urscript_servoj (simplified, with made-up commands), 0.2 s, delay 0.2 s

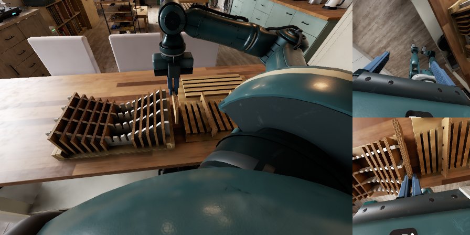R joints 79 75 -65 123 96 -104 87, 356 -321 171, -1 1 -100, -63 -77 0, 7. L joints 125 63 -91 123 121 -106 65, 318 243 295, 0 0 -100, 0 -100 0, 110. Torso joints 457. Base. Head -46 49. Camera 84 -56 467, 46 -47 -75, -72 -70 0
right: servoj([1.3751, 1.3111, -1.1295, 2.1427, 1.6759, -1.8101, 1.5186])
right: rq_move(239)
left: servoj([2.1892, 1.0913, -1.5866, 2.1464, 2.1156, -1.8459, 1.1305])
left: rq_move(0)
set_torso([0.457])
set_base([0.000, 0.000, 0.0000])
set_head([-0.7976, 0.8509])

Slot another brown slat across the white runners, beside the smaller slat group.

right: servoj([1.4438, 0.9760, -1.2285, 1.9687, 1.6059, -1.8157, 1.6706])
right: rq_move(255)
left: servoj([2.1846, 1.0943, -1.5872, 2.1527, 2.1120, -1.8413, 1.1320])
set_torso([0.460])
set_base([0.000, 0.000, -0.0001])
